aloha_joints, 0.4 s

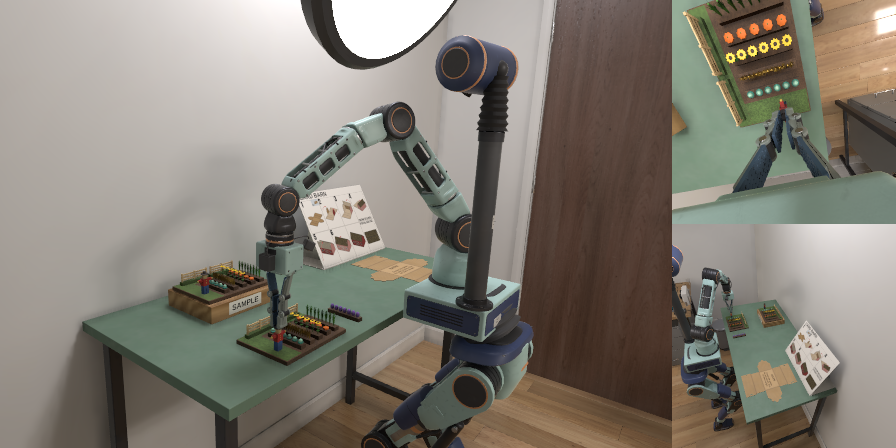R joints -53 33 16 94 -11 55 -19, 254 476 92, 0 0 -100, -100 -3 0, 8. Torso joints 287. Base. Camera -481 1224 554, 60 -77 -22, -79 -62 3
[-0.930, 0.577, 0.278, 1.633, -0.187, 0.953, -0.325, 0.06, 0.287, 0.000, 0.000, 0.000]

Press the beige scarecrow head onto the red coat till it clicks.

[-0.931, 0.578, 0.278, 1.634, -0.187, 0.950, -0.324, 0.17, 0.287, 0.000, 0.000, 0.000]
